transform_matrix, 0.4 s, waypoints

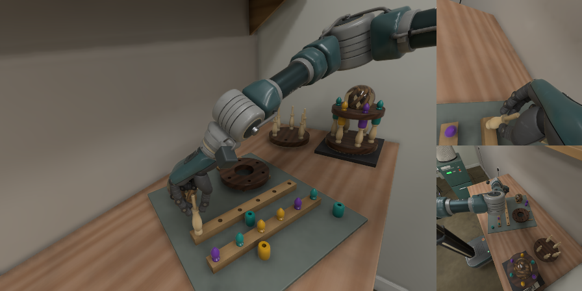R 575 68 105, 0 0 -100, 84 54 0, 13, tips 15 29 124, 24 57 126, 6 58 125, -10 40 66, -21 39 60. Base. Camera 300 300 421, 57 -70 -44, -80 -60 -9
matrix: -0.536 0.844 0.002 0.575 0.844 0.536 0.002 0.068 0.001 0.003 -1.000 0.105; gripper: 0.013; thumb: 0.015 0.029 0.124; index: 0.024 0.057 0.126; middle: 0.006 0.058 0.125; ring: -0.010 0.040 0.066; little: -0.021 0.039 0.060
base: 0.000 0.000 0.000

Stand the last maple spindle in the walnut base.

matrix: -0.535 0.845 -0.005 0.575 0.845 0.535 0.005 0.067 0.007 -0.002 -1.000 0.114; gripper: 0.000; thumb: 0.016 0.039 0.121; index: 0.023 0.052 0.124; middle: 0.006 0.055 0.123; ring: -0.010 0.041 0.064; little: -0.021 0.039 0.058
